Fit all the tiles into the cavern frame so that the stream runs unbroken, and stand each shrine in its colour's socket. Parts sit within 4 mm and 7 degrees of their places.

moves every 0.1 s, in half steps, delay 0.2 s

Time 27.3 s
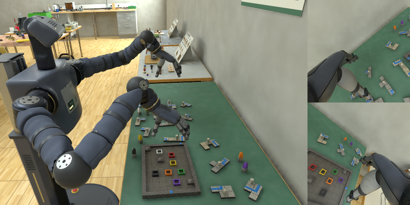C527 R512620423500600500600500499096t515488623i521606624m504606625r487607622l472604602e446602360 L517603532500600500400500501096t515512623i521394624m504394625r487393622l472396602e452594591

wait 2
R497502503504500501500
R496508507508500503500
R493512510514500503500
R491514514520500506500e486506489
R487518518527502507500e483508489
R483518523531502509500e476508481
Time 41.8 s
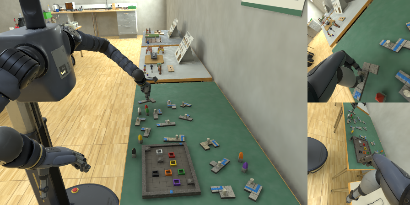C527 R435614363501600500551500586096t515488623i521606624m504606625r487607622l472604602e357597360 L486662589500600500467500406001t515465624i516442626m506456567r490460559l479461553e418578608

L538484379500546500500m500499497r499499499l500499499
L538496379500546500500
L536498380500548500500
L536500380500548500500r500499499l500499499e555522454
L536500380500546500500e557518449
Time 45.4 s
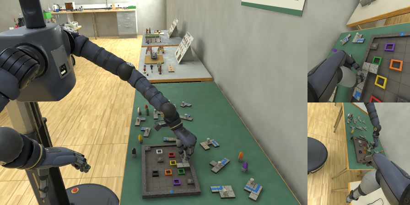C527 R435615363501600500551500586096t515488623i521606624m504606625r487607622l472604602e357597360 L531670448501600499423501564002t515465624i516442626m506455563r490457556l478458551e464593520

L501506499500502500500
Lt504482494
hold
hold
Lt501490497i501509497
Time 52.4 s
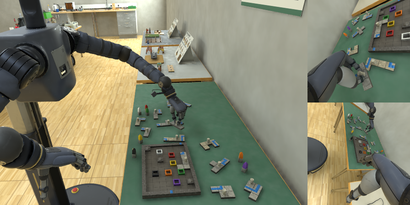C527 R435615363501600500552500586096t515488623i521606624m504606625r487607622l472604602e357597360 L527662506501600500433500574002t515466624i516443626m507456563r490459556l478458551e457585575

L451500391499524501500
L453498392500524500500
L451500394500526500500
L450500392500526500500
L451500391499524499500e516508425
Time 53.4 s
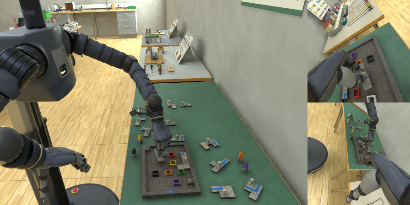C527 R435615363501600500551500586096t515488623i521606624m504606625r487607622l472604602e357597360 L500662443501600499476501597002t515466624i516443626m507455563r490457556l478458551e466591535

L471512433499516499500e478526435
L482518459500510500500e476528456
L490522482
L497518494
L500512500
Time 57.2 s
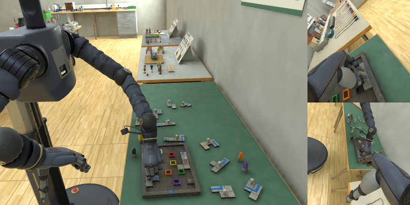C527 R435615363501600500551500586096t515488623i521606624m504606625r487607622l472604602e357597360 L491671423501600500490501600010t515471625i516436625m507456573r490460562l478460557e460598517

L511466523500488500500r500500502
L525480548500474500500r500500502
L536494574500460500500r500500502
L548500594500448503500e504500583
L554500606500438503500
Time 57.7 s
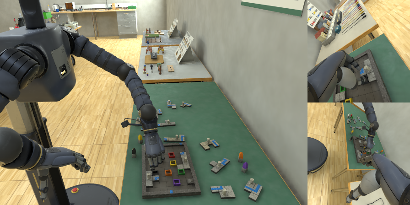C527 R435615363501600500551500586096t515488623i521606624m504606625r487607622l472604602e357597360 L495665431502600500475501597009t515471625i515436625m507457574r490460565l479461559e463596525

L557500612500436500500
L554500612500436500500
L554500612500436500500
L557502612500436500500e478510555
L557502612500436503500
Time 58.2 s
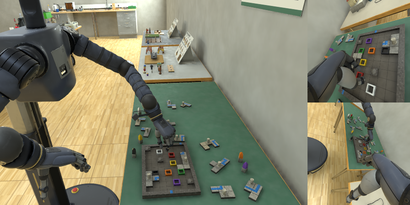C527 R435615363501600500551500586096t515488623i521606624m504606625r487607622l472604602e357597360 L511664464501600500422501563009t515471625i515436625m507457574r490460566l479461559e459600551

L556502608500438503500
L548508594500446500500
L536514574501456499500
L524520547501472499500
L513522521500486500500
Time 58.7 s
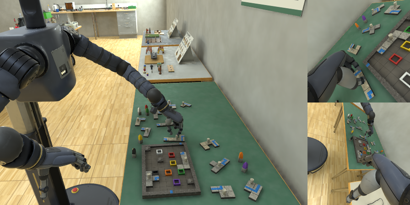C527 R435614363501600500551500586096t515488623i521606624m504606625r487607622l472604602e357597360 L525666491500600500401500514009t515471625i515436625m507457574r490460566l479461559e454602560

L504514507
hold
hold
hold
L499522499e501502493
L499540499
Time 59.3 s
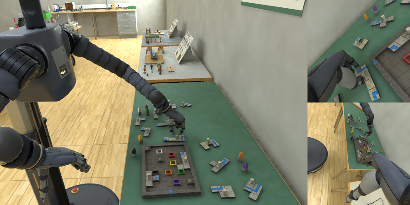C527 R435615363501600500551500586096t515488623i521606624m504606625r487607622l472604602e357597360 L526669494500600499400500508009t515471625i515436625m507457574r490460566l479461559e453603560

L499530501
hold
hold
hold
hold
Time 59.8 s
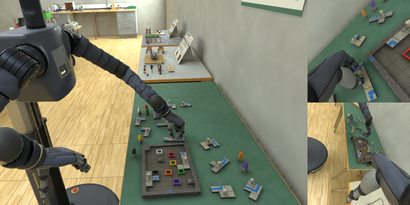C527 R435615363501600500551500586096t515488623i521606624m504606625r487607622l472604602e357597360 L526675494500600500400500508009t515471625i515436625m507457574r490460566l479461559e453604558

L501500499t500495500i501504500
L501502499t500494500i501505500
Lt500494500i501505500
Lt499494500i500505500
Lt500495499i500504499
Lt501489496i501510496m500500498r500500498l500500499
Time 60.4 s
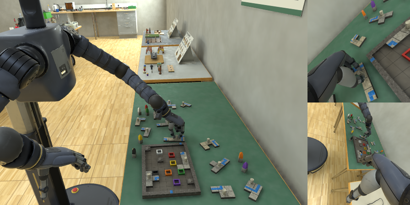C527 R435615363501600500551500586096t515488623i521606624m504606625r487607622l472604602e357597360 L526675494500600500400500508003t515467625i516439626m507457574r490460566l479461559e453604558

Lt502483493i503516493m500500497r500500497l501500497
Lt502483493i503517493
L500498500t502482494i503517494m500500497r500500497
L500486500m500500497r500500497l500500498
L499470499500504500500m500500497l500500498
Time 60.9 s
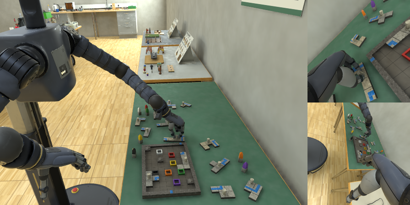C527 R435615363501600500551500586096t515488623i521606624m504606625r487607622l472604602e357597360 L526675494500600500400500508001t515465624i516441625m507456571r490460562l479461556e453605558

L496448487500512500500t502483494m500500497r500500497l500499498
L490436473500522500500
L483452452501540499500m500500497r500499497l500499498
L476476431501556499500e523474492
L474490416500568500500m500500497l500499498
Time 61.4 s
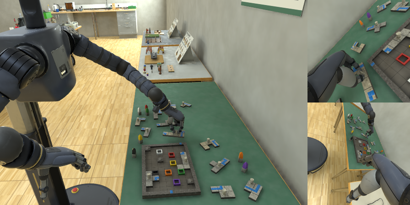C527 R435614363501600500551500586096t515488623i521606624m504606625r487607622l472604602e357597360 L525664490501600500402501521001t515464624i516441625m507456567r490460559l479460554e454601561

L472496415500572500500m500499498r499499499
L471500414500574500500
L471500414499574501500
L472500412499572501500m500499499r500499499l500499499
L474500414499570499500
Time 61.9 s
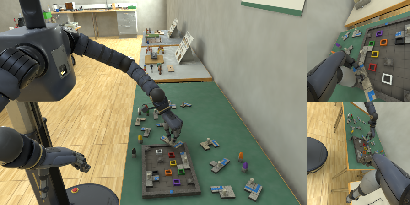C527 R435614363501600500551500586096t515488623i521606624m504606625r487607622l472604602e357597360 L516662465501600500441500581001t515464624i516441625m507455563r490458557l478459552e463593551

L476506425499562499500
L481514440499550499500
L486522463497532500500
L494522483497516500500
L499520496500506500500
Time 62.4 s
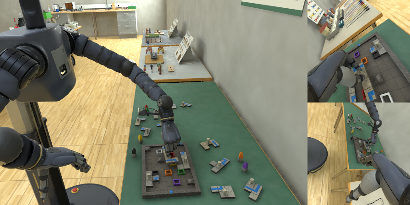C527 R435615363501600500551500586096t515488623i521606624m504606625r487607622l472604602e357597360 L511664447501600499487501599002t515464624i516441625m507454563r490458556l478458551e465593534

L500514500
hold
hold
hold
hold
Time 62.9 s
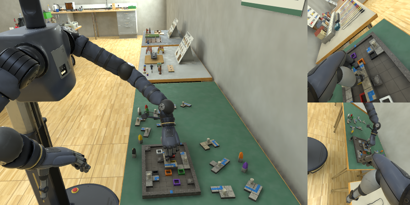C527 R435615363501600500551500586096t515488623i521606624m504606625r487607622l472604602e357597360 L511668446501600499491501600002t515464624i516441625m507454563r490458556l478458551e464596529

L499502501500502500500
L497504503499504499500
L497506503
L500508503500502500500
L500508500
L500510500
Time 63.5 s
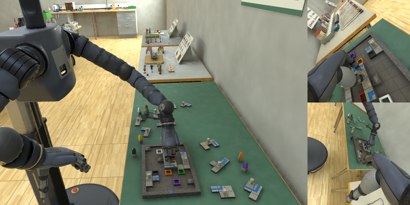C527 R435615363501600500551500586096t515488623i521606624m504606625r487607622l472604602e357597360 L510669446501600498493502600002t515464624i516441625m507454563r490458556l478458551e463596529

L500510500
L501508499500498500500
L501506499
hold
hold
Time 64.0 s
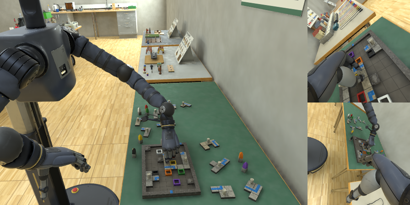C527 R435615363501600500551500586096t515488623i521606624m504606625r487607622l472604602e357597360 L511672446501600498493502600002t515464624i516441625m507454563r490458556l478458551e462597527

hold
Lt501491497i501509497
Lt500501500i500501500
Lt500502500i500498500
Lt500502500i500497500
Lt500503500i500496500
hold
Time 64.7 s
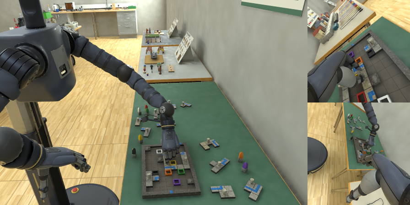C527 R435615363501600500551500586096t515488623i521606624m504606625r487607622l472604602e357597360 L511672446501600498493502600005t515467625i516439626m507454563r490458556l478458551e462598527

Lt500503500i500499500m500500502r500501502l500501501
Lm500501503r500501504l500501502
L499492501m499502507l501502505
L499480501i499500500m499501504r500501506l500501503
L500470506500498500500m499501506l501502505
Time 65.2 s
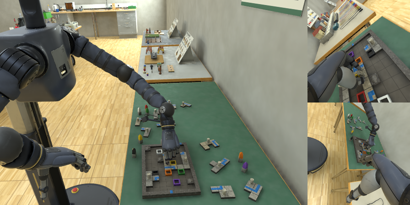C527 R435615363501600500551500586096t515488623i521606624m504606625r487607622l472604602e357597360 L511672446501600498493502600009t515470625i516436626m507455565r490459559l478459552e462598527

L500464514500492500500m500500505r500501505e515478538
L497472540500480500500m500500505r500500502l501501504
L494488571500462500500m500500502r500500502l500500502
L490500595500448503500m500500502e482502613
L488500610499440501500e461518617
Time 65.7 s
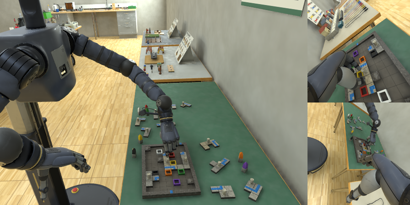C527 R435615363501600500551500586096t515488623i521606624m504606625r487607622l472604602e357597360 L510665452502600499481501598009t515470625i515436626m506457573r490460565l479461559e465594537

L487498617499434501500e447524614
L488498622499430501500
L489500623501428501500
L489502626501428501500
L489502626501430501500
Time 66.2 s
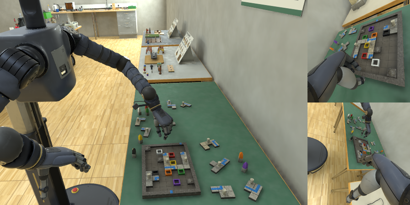C527 R435615363501600500551500586096t515488623i521606624m504606625r487607622l472604602e357597360 L507664484502600499429502570009t515470625i515436626m506457574r490460566l478461559e453598568

L489502626501430501500
L489502626501428501500e443500551
L488504627501428501500e449494545
L489502626501430501500e455494539
L488502624500430503500e460492534
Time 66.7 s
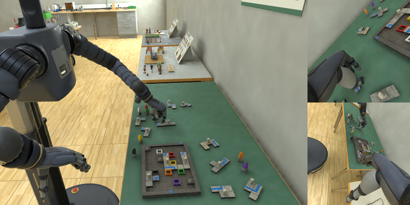C527 R435614363501600500551500586096t515488623i521606624m504606625r487607622l472604602e357597360 L503664519502600500401502510009t515470625i515436626m506457574r490460566l478461559e434601586

L488502624500428503500e464490529
L489504626501428501500e470488524
L489506617501434501500
L491512599500444503500
L492518572500458503500
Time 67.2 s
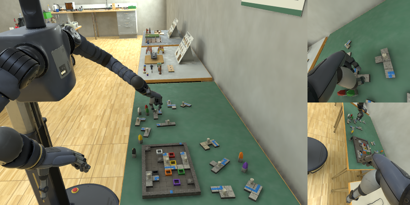C527 R435614363501600500551500586096t515488623i521606624m504606625r487607622l472604602e357597360 L499664556501600500419501442009t515470625i515436626m506457574r490460566l478461559e422597597

L496524541501476501500
L498522518501490501500
R500500500
L500502500
hold
